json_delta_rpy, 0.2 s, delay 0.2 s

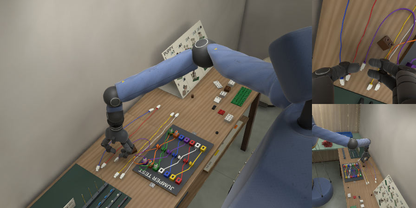R 821 -31 38, 0 5 -100, -88 -47 -2, 19, tips 0 -21 158, 15 20 160, -15 20 160. Base. Camera -80 654 1445, 49 -52 -69, -73 -68 -1

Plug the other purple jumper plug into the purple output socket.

{"arm": {"position": {"x": -0.2, "y": 1.0, "z": -10.4}}}
